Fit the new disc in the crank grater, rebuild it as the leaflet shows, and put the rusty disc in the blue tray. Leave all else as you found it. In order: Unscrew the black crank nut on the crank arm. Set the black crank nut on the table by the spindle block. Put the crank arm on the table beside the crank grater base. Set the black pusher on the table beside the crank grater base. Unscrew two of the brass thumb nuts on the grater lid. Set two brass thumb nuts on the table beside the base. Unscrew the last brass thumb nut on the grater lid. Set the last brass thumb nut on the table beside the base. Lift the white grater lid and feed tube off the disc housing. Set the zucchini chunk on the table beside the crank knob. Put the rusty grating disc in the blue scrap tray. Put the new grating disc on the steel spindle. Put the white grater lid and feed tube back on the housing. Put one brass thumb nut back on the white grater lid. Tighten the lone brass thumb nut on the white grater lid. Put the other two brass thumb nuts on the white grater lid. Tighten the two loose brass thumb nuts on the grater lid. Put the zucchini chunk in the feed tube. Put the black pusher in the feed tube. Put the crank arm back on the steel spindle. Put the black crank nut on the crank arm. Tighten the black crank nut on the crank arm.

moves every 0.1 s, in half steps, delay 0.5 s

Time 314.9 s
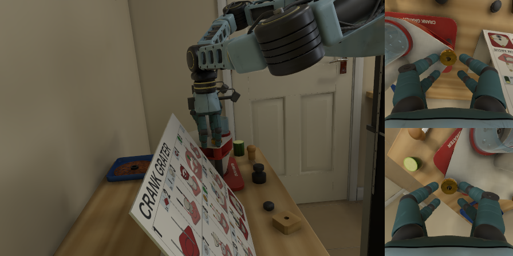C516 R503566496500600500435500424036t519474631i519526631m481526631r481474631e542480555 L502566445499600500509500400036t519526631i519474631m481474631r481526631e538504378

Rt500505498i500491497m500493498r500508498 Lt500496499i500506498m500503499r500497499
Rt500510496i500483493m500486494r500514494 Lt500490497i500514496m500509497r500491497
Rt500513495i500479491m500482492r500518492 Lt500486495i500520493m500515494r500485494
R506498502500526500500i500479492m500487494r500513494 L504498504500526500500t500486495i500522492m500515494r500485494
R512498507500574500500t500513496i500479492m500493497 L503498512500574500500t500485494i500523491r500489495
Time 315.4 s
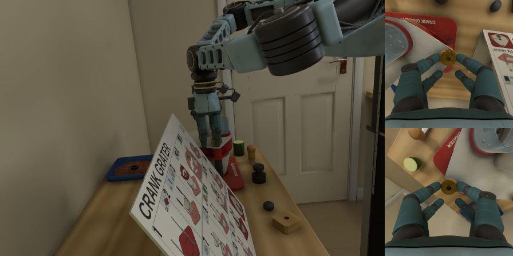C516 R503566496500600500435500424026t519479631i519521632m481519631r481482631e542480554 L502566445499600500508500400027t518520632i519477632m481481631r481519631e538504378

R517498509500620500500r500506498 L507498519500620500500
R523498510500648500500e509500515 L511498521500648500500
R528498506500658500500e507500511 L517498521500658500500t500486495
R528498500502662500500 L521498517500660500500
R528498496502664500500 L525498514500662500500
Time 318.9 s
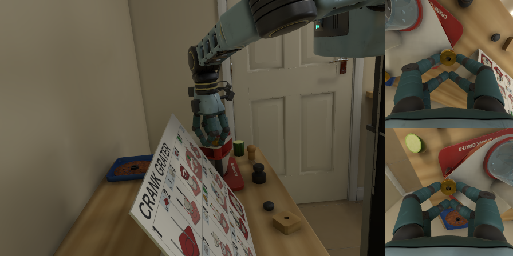C516 R503566494500600501477500403024t519479631i519520631m481508627r481495627e543488554 L503567443500600500558500418023t519519631i519479631m481494627r481506627e534489376

R502498498500490500500t500494500i500506500m500512502r500486502 L502500498500490500500t500507500i500493500m500487503r500513503
R502498496500480500500t500497500i500504500m500513503r500485503 L504500496500478500500t500504500i500497500m500486503r500514503
R503498490500440500500t500501500i500502500m500511503r500487503 L511500493500440500500i500500499m500488503r500512503
R503498482500396500500t500502500m500507502r500492502 L517498489500398500500m500492502r500508502e503498490
R508498476500362500500r500495501 L523498488500364500500i500502500
R512498475500346500500r500497501 L525498490500348500500i500501500
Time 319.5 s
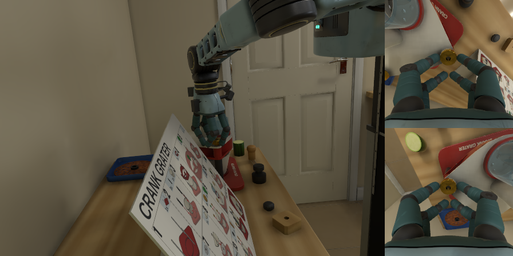C516 R502566494500600500480500402034t519474631i519524631m481513628r481489628e543488554 L503566443500600500560500420035t519524631i519474632m481488628r481512628e534489376

R516500477500340500500m500502501e489490485 L526498494500342500500
R519500481500338500500 L526498500500340500500r500501500
R523500486500338500500m500501500 L526500508500340500500
R527498492500338500500 L525500512500340500500
R528498498500340500500 L523500516500340500500
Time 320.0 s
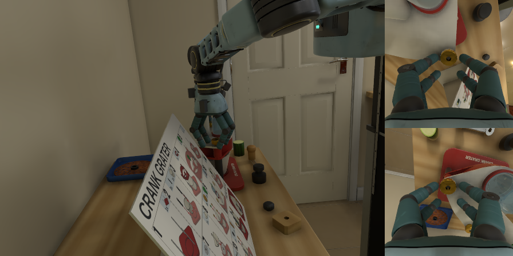C516 R503566491500600500544500410035t519474631i519526631m481524631r481476631e541488553 L506566441500600500596500473036t519526631i519474631m481475631r481525631e535489374

R528498504500340500500e504490506 L519498519500338500500
R526498508500338500500e507488513 L512498523500338500500
R523498512500338500500e507484513 L506498525500338500500
R519498517500338500500 L500498524500340500500
R517500521500338500500 L496500524500340500500
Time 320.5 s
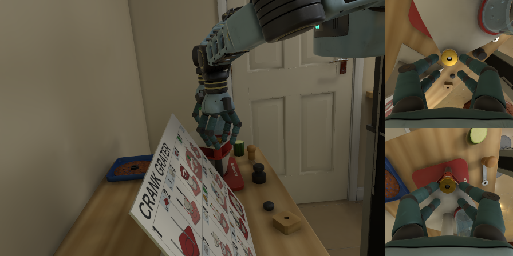C516 R507566488500600500600500498035t519474631i519526631m481526631r481475631e541486552 L510566442500600500569500572036t519526631i519474631m481475631r481526631e536492373

R510500523500338500500 L492500522500340500500
R506500525500338500500 L487500519500340500500
R500500524500338500500e507490511 L483498515500340500500e496510522
R494498524500338500500e506488506 L481498511500340500500e499510516
R488498521500338500500 L480498505500338500500
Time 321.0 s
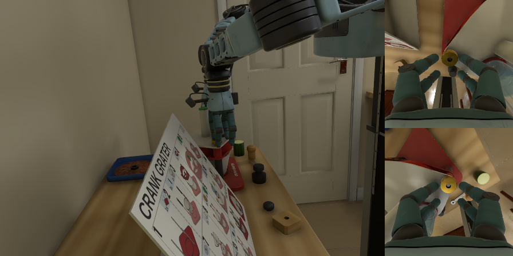C516 R511566491500600500547500588035t519474631i519526631m481526631r481475631e543483555 L511566447500600500468500595036t519526631i519474631m481475631r481526631e535495376

R485498517500338500500 L478498500500338500500
R483498513500338500500 L476498494500340500500
R479498509500338500500 L479500488500340500500
R478498502502338500500e489494489 L483500483500340500500
R476498498502338500500e487494485 L485498479500340502500
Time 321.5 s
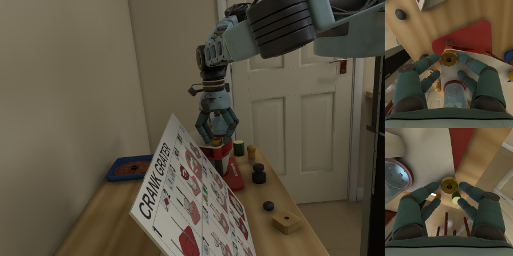C516 R511566496500600500443500582035t519474631i519526631m481526631r481475631e545482558 L508566450500600500401500515036t519526631i519474631m481475631r481526631e535498380

R479498490500338500500e483496481 L490498475500340500500
R481498489500346500500e485498483 L494498475500348500500
R487500489500388500500e487500485 L499500482500388500500
R494500494500434500500e493500491 L501500488500434500500
hold
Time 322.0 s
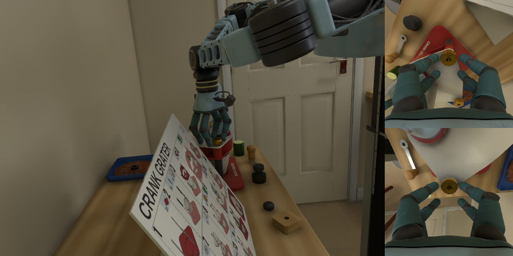C516 R506566497500600500401500486035t519474631i519526631m481526631r481475631e544481557 L504566449500600500441500419036t519526631i519474631m481475631r481526631e536502379

hold
hold
hold
hold
Rt500505500i500490500m500490500r500505500 Lt500495500i500510500m500505500r500495500
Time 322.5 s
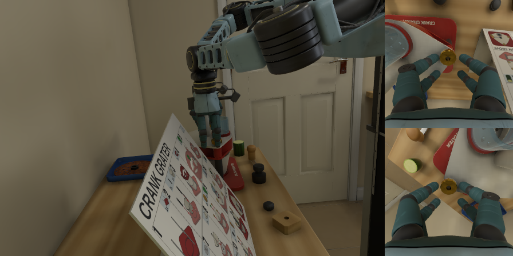C516 R503566496500600500434501425035t519474631i519526631m481526631r481475631e542480554 L502566445500600500508500400036t519526631i519474631m481475631r481526631e538504377

hold
Rt500505500i500495500m500495500r500505500 Lt500495500i500505500m500505500r500495500
Ri500501500m500497500r500505500 Lt500495500i500499499m500505500r500495500
Rt500501500i500498499m500499500r500503500 Lt500495500m500505500r500495500
Rt500505499i500489497m500492498r500507498 Lt500497499i500508498m500504499r500496499
Rt500510497i500481494m500486495r500513495 Lt500494497i500518495m500510496r500490496
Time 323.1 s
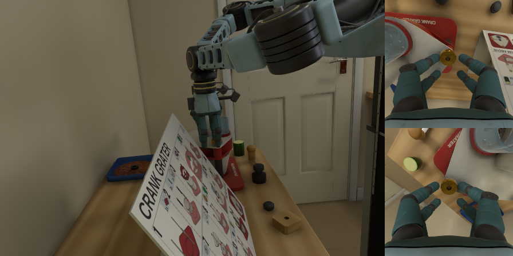C516 R503566496500600500435500424027t519478631i519521632m481520631r481478631e542480554 L502566445500600500509500400028t519523631i519478632m481478631r481523631e538504377

Rt500513495i500477491m500482492r500517493 Lt500489495i500524492m500516493r500484493
R506498502500528502500m500487494 L504498504500526500500i500523492
R512498507500574502500t500514495i500477491m500492496 L505498510500574500500
R517498509500620500500 L507498517500620500500m500504498r500495498
R523498510500648500500e509500513 L511498521500648502500
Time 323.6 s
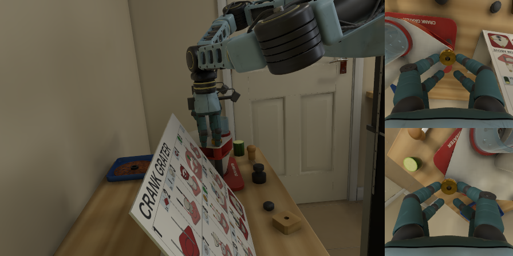C516 R503566496500600500435501424025t519480631i519520631m481511629r481487629e542480554 L502566445500600500509500400025t519519631i519478631m481485630r481515630e538504377

R526498506500660500500e507500511 L517498519500660502500
R528498500500664500500e503498508 L521498517500662502500
R528498496500664500500 L525498512500664500500
R529498490500664500500 L528498508500664500500
R525498486500664500500 L528498500500664500500
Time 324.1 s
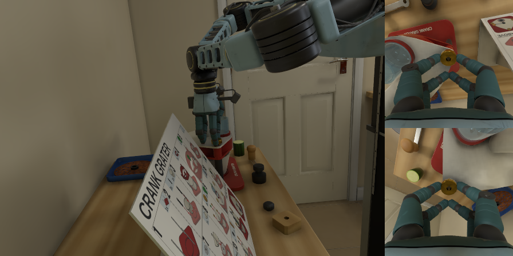C516 R505566497500600500406500465023t519480631i519520631m481505626r481493627e543481556 L503566448500600500461500408023t519519630i519479631m481494626r481506626e537502379

R521498479500664500500 L528498494500664500500
R518498477500664498500 L527498490500664500500
R514498475500664498500e489510485 L525498484500664502500
R508498472500664500500e487504483 L521498479500664502500
R502498472500664500500 L518498475500664502500
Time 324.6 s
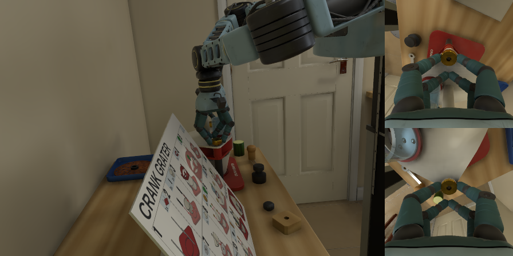C516 R509567496500600500420500560023t519480631i519520631m481505626r481493627e544481557 L506566451500600501402500482023t518520631i519480631m481494626r481506626e535500380

R496498474500664500500 L512498473500664500500
R492498477500666500500 L506498472500664500500
R487498479500666500500 L500498472500664500500
R483498483500666500500e489510483 L496498472500664500500
R481498489500664500500e491510485 L490498475500664500500
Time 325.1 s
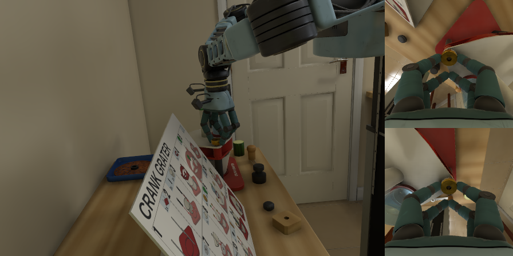C516 R511567492500600500529500596024t519480631i519520631m481505626r481493627e543483555 L511566448500600500449500586023t518520631i519481631m481494626r481506626e535496377

R480498495500664500500e493510487 L486498477500664500500
R480498499500664502500e496506494 L481498483500664500500
R480498505500664502500 L479498486500664500500
R483498509500664500500 L476498492502664500500
R485498515500664500500 L476498498502662500500
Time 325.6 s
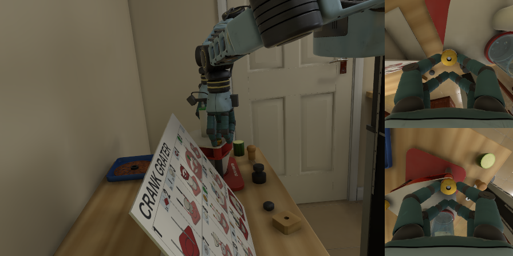C516 R507567489500600500599500515023t519480631i519519631m481505626r481493627e541485552 L511567443501600500555500584023t519520631i519481631m481494626r481506626e536493373

R491498517500664500500 L478498504500662500500
R494498522500666500500e509506513 L479498509500662500500
R499498518500640502500 L485498511500638500500
R501498512500592500500 L491498507500590500500
L498498502
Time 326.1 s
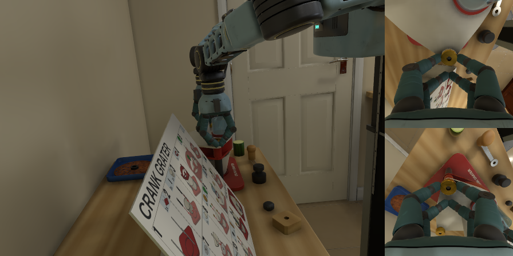C516 R503567491500600500558500418023t519480631i519519631m481505626r481493627e541487552 L507567441500600500599500488023t519520631i519480631m481494626r481506626e535490373

hold
hold
L502498496500502500500
hold
hold
